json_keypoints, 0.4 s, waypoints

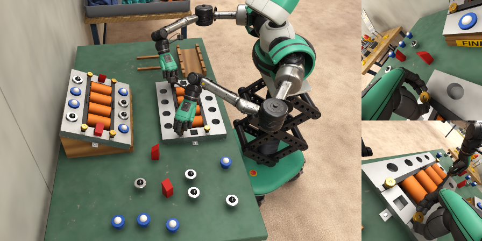R 547 -7 56, 1 0 -100, -32 95 0, 21, tips 15 29 125, 24 65 126, 6 65 125, -10 40 66, -21 39 59. L 543 333 56, 2 -1 -100, -52 -86 0, 21, tips 14 -28 124, 24 -64 126, 6 -64 126, -10 -40 66, -22 -39 59. Base. Camera 657 1311 1061, -8 -71 -70, -99 12 0
{"right": {"points": [546.3, -7.0, 175.7, 553.6, -26.4, 55.7, 540.6, 12.3, 55.6], "thumb": [15.3, 29.0, 124.7], "index": [23.9, 64.9, 125.6], "middle": [6.5, 64.8, 125.3], "ring": [-9.5, 40.5, 65.6], "little": [-21.2, 39.1, 59.4]}, "left": {"points": [540.8, 334.6, 176.1, 532.5, 315.8, 56.1, 553.7, 350.9, 56.1], "thumb": [14.1, -28.1, 124.3], "index": [23.9, -64.0, 125.6], "middle": [6.4, -64.2, 125.8], "ring": [-9.6, -39.7, 65.6], "little": [-21.6, -39.4, 59.1]}, "base": [0.0, 0.0, 0.000]}

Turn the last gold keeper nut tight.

{"right": {"points": [545.7, -7.6, 174.1, 546.6, -20.4, 54.2, 547.6, 4.1, 54.1], "thumb": [15.5, 39.2, 122.3], "index": [23.0, 61.7, 124.6], "middle": [6.1, 61.4, 124.1], "ring": [-9.5, 40.5, 62.6], "little": [-20.8, 38.9, 57.1]}, "left": {"points": [541.4, 333.9, 175.0, 532.8, 326.3, 54.9, 552.2, 341.5, 55.1], "thumb": [16.5, -39.6, 121.2], "index": [22.8, -60.6, 124.5], "middle": [6.4, -58.8, 123.4], "ring": [-9.6, -39.7, 62.7], "little": [-20.6, -39.4, 57.1]}}
